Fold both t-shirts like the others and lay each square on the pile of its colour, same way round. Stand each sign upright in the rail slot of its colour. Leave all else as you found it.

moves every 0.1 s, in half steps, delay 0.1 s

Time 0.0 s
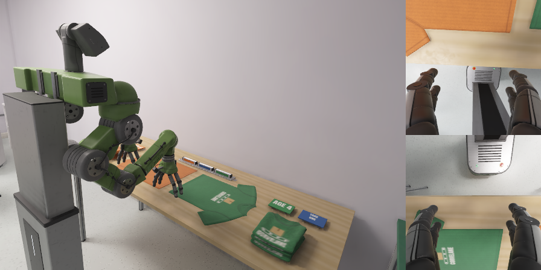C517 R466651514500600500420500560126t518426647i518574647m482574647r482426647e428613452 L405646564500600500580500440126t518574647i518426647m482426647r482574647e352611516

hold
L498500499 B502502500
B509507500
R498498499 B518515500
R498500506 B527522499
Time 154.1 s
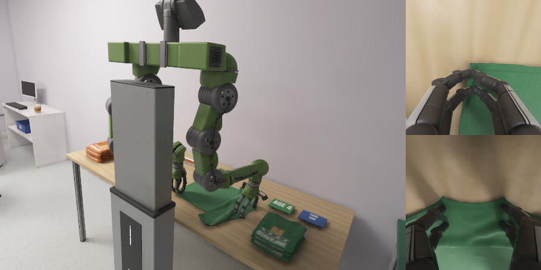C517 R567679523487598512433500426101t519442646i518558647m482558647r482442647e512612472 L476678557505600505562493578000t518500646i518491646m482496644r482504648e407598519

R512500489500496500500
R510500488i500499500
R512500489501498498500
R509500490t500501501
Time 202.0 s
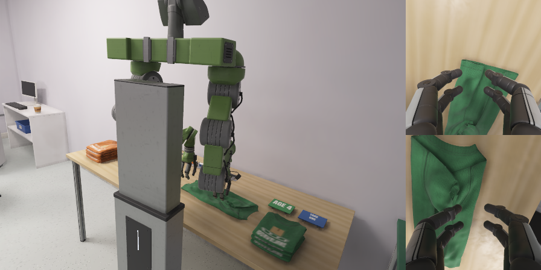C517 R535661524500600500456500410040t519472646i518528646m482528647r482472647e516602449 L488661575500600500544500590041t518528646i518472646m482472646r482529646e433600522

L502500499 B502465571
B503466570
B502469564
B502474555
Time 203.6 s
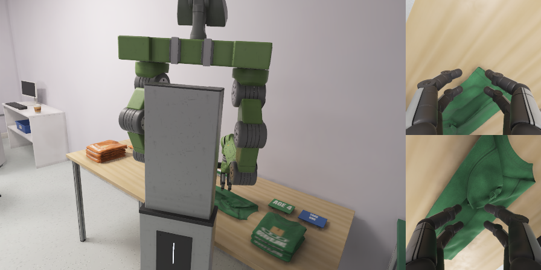C517 R541660547500600500500500400040t519472646i518528646m482528647r482472647e546604469 L480661567500600500501500600041t518528646i518472646m482472646r482529646e445600499

R494494561502480501500 L499502498500482500500
R493496560502478501500 L501500498500480500500
R488496561500478500500 L501500498500480500500
R484496560500478500500 L501502498500480500500
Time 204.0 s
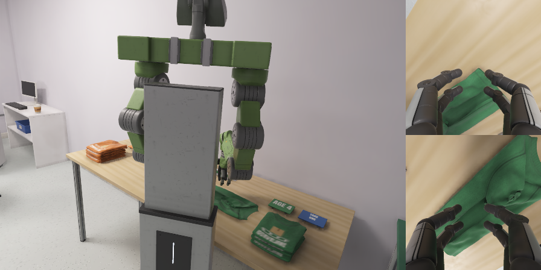C517 R539659560500600500515500401040t519472646i518528646m482528647r482472647e545605482 L480662567500600500488500599041t518528646i518472646m482472646r482529646e444600499

R481498557502476499500 L499504498500478500500
R476498553502476499500 L501502498500478500500
R471498550502474501500 L501502498500478500500
R464500550499474502500 L501504498501476498500
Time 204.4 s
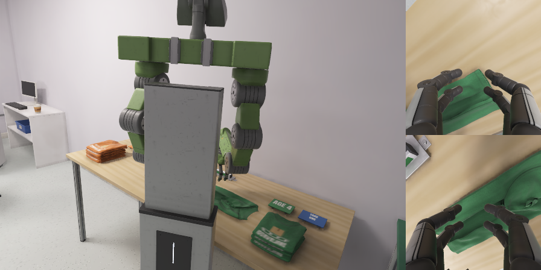C517 R535659572501600500532499405040t519472646i518528646m482528647r482472647e544605495 L480663567500600500472500596041t518528646i518472646m482472646r482529646e444601499

R459506548498474501500 L501504498499474498500
R454510551496474501500 L505506504499472496500
R451514552496474501500 L508510507499470496500
R450518550498474501500 L512512510497470495500
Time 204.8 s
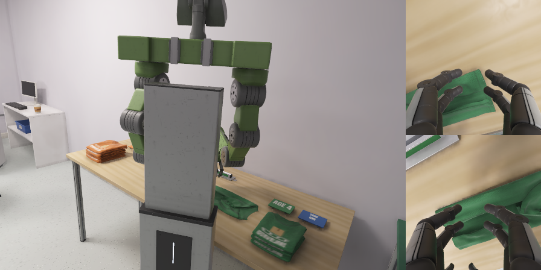C517 R526661583501600496550497413040t519472646i518528646m482528647r482472647e541603508 L481664568502600500454501589041t518528646i518472646m482472646r482529646e445602499

R451520546498474501500 L514512510498472493500
R456520541498474501500 L514514510500472494500
R462520537498476501500 L512514508499472496500
R469520526498476501500 L510514507499474496500
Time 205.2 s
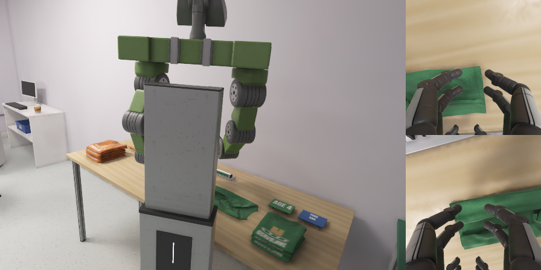C517 R516666593501600493566494425040t519472646i518528646m482528647r482472647e535598522 L484667571506600499436505577041t518528646i518472646m482472646r482529646e446603501

R475516520498478501500 L508514507499476496500
R482514511498486499500 L505512504499484496500
R485514508 L504510501499494496500
R489514503501500498500 L502512501499500498500
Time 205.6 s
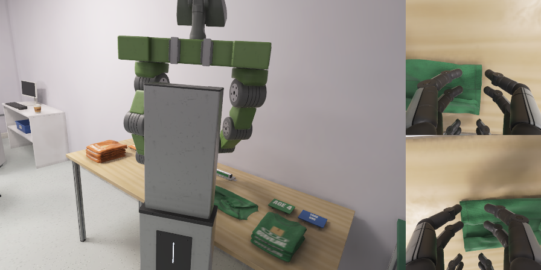C517 R511670598503600491575492434040t519472646i518528646m482528647r482472647e531594530 L485670572509600499426507567041t518528646i518472646m482472646r482529646e447604503

R491510502499500498500 L500510500497500497500
R492510498 L500508500
R494508500 L502508499
R497506497500500500500
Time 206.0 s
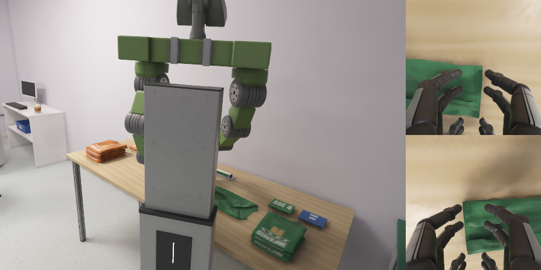C517 R509672598504599490575490434040t519472646i518528646m482528647r482472647e529593533 L485672572511599497426510566041t518528646i518472646m482472646r482529646e447605504

hold
hold
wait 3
R503498497
L499498496
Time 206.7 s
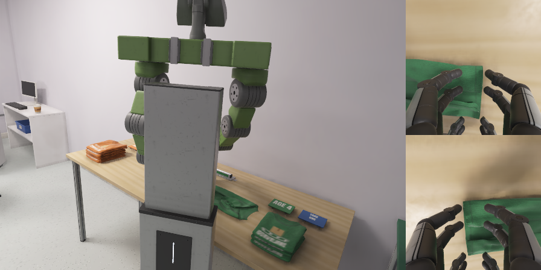C517 R508673598504599490575490434040t519472646i518528646m482528647r482472647e529593533 L486673572511599497426510566041t518528646i518472646m482472646r482529646e447605504

hold
hold
hold
R499504498 L502506501
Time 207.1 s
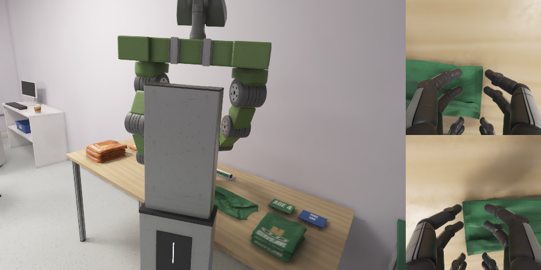C517 R509673598504599490575490434040t519472646i518528646m482528647r482472647e529593533 L485673572511599497426510566041t518528646i518472646m482472646r482529646e447605503

R499510498501500498500 L502512501498502499500
R499514498 L500516500
R499518498 L500516500
R499520496 L501518498
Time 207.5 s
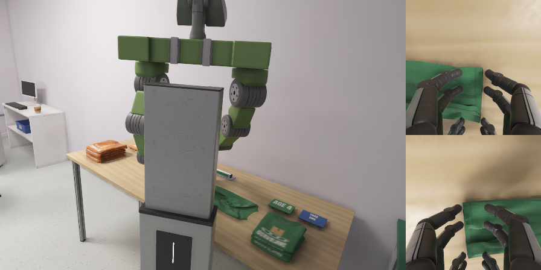C517 R508675598505599490575489434040t519472646i518528646m482528647r482472647e529593534 L485676572511599496427511567041t518528646i518472646m482472646r482529646e447605504

R499516496 L502518499499500502500
R499516496502500499500 L502516499
R501512498 L501512498500500500500
R501506498
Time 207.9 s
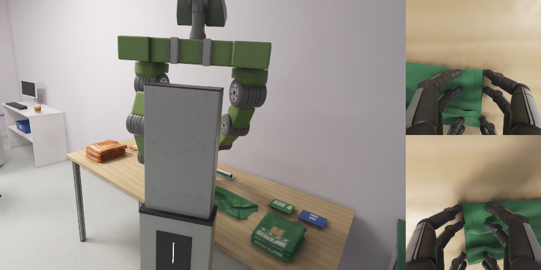C517 R508679598506599490574489434040t519472646i518528646m482528647r482472647e528592534 L486679572510599496426511567041t518528646i518472646m482472646r482529646e448606505

L501502498
hold
Lt500500501
Rt500502500i500497500m500497500r500503500 Lt500499500i500502500m500502500r500498500
R504502495t500504500i500495500m500495500r500505500 L503504497t500496500i500504500m500504500r500496500
R506504493 L504506495t500496500m500504500
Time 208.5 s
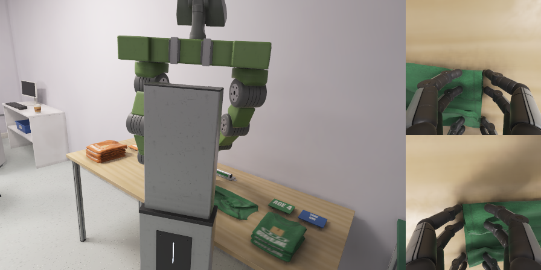C517 R508680598506599491574490434039t519472646i518528646m482527647r482473647e528592534 L486680573510599496426510567040t518527646i518472646m482472646r482528646e448606505

R506504493t500504500i500495500m500495500r500505500 L504506493498500499500i500504500m500504500r500496500
R507504492t500504500i500495500m500495500r500505500 L505504491t500496500i500504500m500504500r500496500
R507504492i500495500m500495500r500505500 L507504492i500504500m500504500r500496500
R507504492t500504500i500495500m500495500r500505500 L507504492t500496500i500504500m500504500r500496500
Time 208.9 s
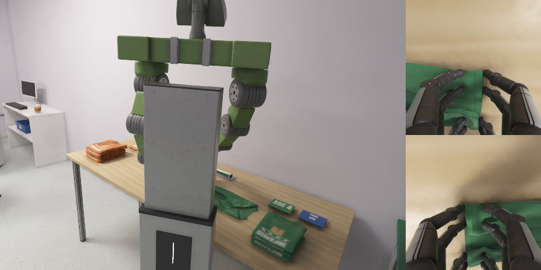C517 R508680597506599491574490434029t519477646i518522647m482522647r482479647e528593533 L486680572510599496426510567032t519524646i518476646m482477646r482524646e448606506

R507504492i500495500m500495500r500505500 L505504491i500504500m500504500r500496500
R509504490t500503501i500495500m500495500r500505500 L505504491t500497500i500504500m500504500r500496500
Rt500503501i500495500m500495500r500505500 L505504491t500497500i500504500m500504500r500496500
R507502492t500504501i500495500m500495500r500505500 L504504493i500504500m500504500r500496500
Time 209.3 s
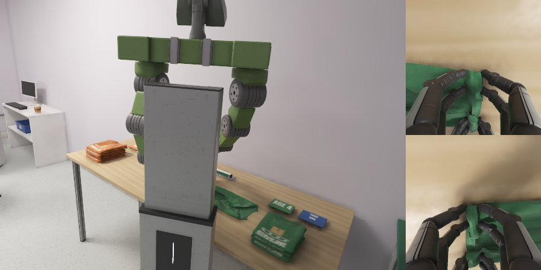C517 R509680596506599491575490434020t519480646i518517647m482517647r482484647e529594532 L487680571510599496427510567024t519521646i518481646m482481646r482519646e448606505

R507504490t500505500i500495500m500494500r500505500 L506504493t500497501i500504500m500504500r500496500
R507504490t500506500i500495500m500494500r500506500 L507504492i500504500m500504500r500496500
R507504492t500506500i500495500m500494500r500506500 L505504491t500497501i500504500m500505500r500496500
R507504492t500505500i500495500m500494500r500507500 L505504491t500496500i500504500r500495500
